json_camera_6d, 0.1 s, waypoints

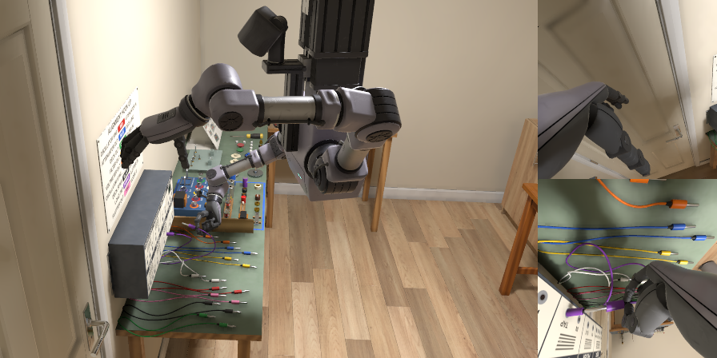R -287 202 2089, -53 42 -74, 36 90 26, 0, tips 13 38 108, 21 51 110, 5 45 62, -12 43 56, -28 40 51. L -232 -40 1093, -21 79 58, 98 14 17, 96, tips 15 12 123, 26 -105 124, 5 -106 125, -16 -106 122, -40 -102 103. Base. Camera 2103, 4 -88 -47
{"right": {"position": [-0.287, 0.202, 2.089], "rotation": [-0.771, 0.124, 0.625, 0.355, 0.898, 0.260], "gripper": 0.000, "thumb": [0.013, 0.038, 0.108], "index": [0.021, 0.051, 0.110], "middle": [0.005, 0.045, 0.062], "ring": [-0.012, 0.043, 0.056], "little": [-0.028, 0.040, 0.051]}, "left": {"position": [-0.232, -0.040, 1.093], "rotation": [-0.052, -0.596, 0.801, 0.976, 0.138, 0.166], "gripper": 0.096, "thumb": [0.015, 0.012, 0.123], "index": [0.026, -0.105, 0.124], "middle": [0.005, -0.106, 0.125], "ring": [-0.016, -0.106, 0.122], "little": [-0.040, -0.102, 0.103]}, "base": [0.000, 0.000, 0.000]}

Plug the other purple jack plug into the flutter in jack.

{"right": {"position": [-0.315, 0.207, 2.093], "rotation": [-0.707, 0.167, 0.687, 0.404, 0.893, 0.199], "gripper": 0.000, "thumb": [0.017, 0.049, 0.103], "index": [0.020, 0.040, 0.102], "middle": [0.005, 0.045, 0.062], "ring": [-0.012, 0.042, 0.056], "little": [-0.027, 0.040, 0.051]}, "left": {"position": [-0.232, -0.040, 1.093], "rotation": [-0.060, -0.599, 0.799, 0.976, 0.131, 0.172], "gripper": 0.096, "thumb": [0.015, 0.012, 0.123], "index": [0.026, -0.105, 0.124], "middle": [0.005, -0.106, 0.125], "ring": [-0.016, -0.106, 0.122], "little": [-0.040, -0.102, 0.103]}, "base": [0.000, 0.000, 0.000]}
